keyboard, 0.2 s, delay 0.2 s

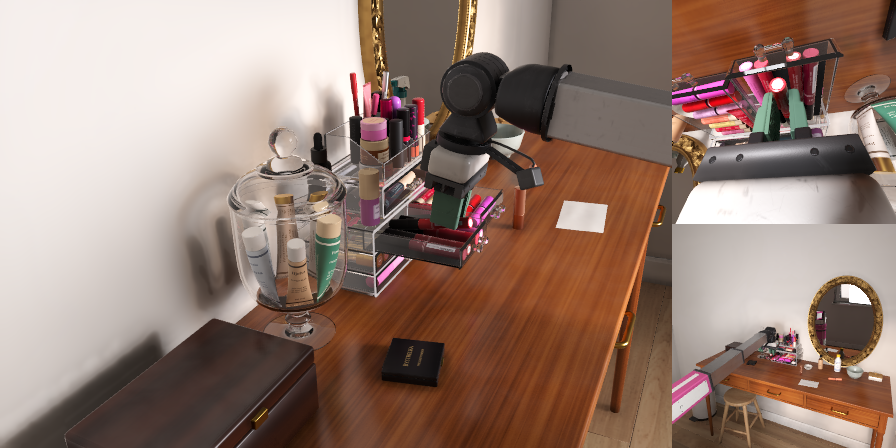R 135 375 851, -16 98 9, -50 0 -86, 15. Camera 1258, -2 41 91, 100 5 0

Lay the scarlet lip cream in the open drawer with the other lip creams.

> f3 s1 i1 j1 x4
